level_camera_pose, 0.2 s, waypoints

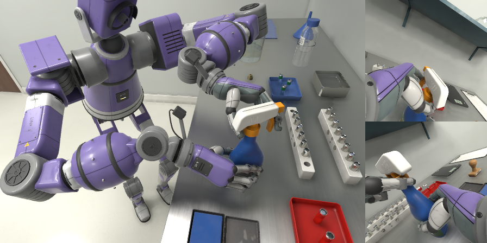R 116 425 329, 76 48 44, 50 0 -86, 49, tips 15 19 124, 21 85 129, 5 80 126, -12 83 122. L 130 320 328, 13 48 -87, -99 12 -8, 38, tips 15 -12 124, 15 -88 125, 6 -43 74, -10 -40 66. Camera 1399, -5 66 75, 100 7 0
R529606332576548544550500414049t500500500i500500500m500500500r500500500 L533580332513548413401512492038t500500500i500500500m500500500r500500500

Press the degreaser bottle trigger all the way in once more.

R529606332576548544550500414034t500520496i500502499m500483496 L533580332514547413401512491011t504456487i504542490m500500494r500500495
